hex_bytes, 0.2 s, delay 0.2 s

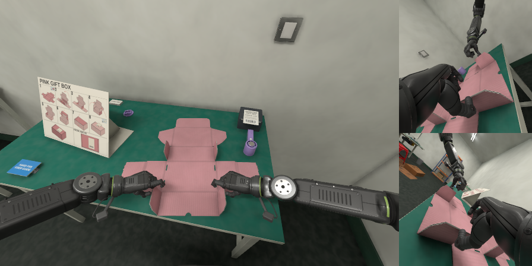R 74 533 243, -47 87 16, -83 -50 27, 24, tips 14 17 89, 13 70 91, 5 37 62, -8 34 56, -18 33 50. L -151 533 243, 46 87 15, -83 49 -26, 24, tips 13 -17 89, 13 -70 92, 5 -37 63, -8 -34 56, -18 -33 50. Base. Camera 604, 0 71 70, 100 0 0

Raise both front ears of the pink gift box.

80382682D8008008009747F97DC80180080080080080080080080080080080080084874B8EE80080080095C7F9823807800800800800800800800800800800800800800800800
